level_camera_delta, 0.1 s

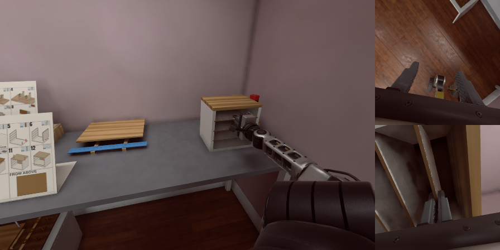R 236 309 730, -21 0 98, 0 -100 0, 4. L -404 149 -79, -23 96 18, 62 0 79, 70. Base. Head -52 25. Camera 1242, 0 43 90, 100 0 0

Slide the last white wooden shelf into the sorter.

R500498499501500500496 L500500500 B500500500
